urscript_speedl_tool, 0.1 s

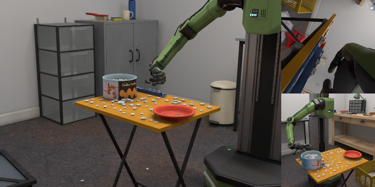R 51 386 1782, -62 11 -77, 78 -3 -63, 8, tips 18 31 106, 18 63 108, 7 44 74, -10 40 66. Base. Camera 444, 0 24 97, 100 -1 0

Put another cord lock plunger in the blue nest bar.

speedl(in_tool([-0.082, 0.003, -0.022, 0.05, 0.01, 0.00]), a=5)
rq_move(234)
set_thumb([0.000, 0.000, 0.000])
set_index([0.000, 0.000, 0.000])
set_middle([0.000, 0.000, 0.000])
set_ring([0.000, 0.000, 0.000])
set_base([0.000, 0.000, 0.00])
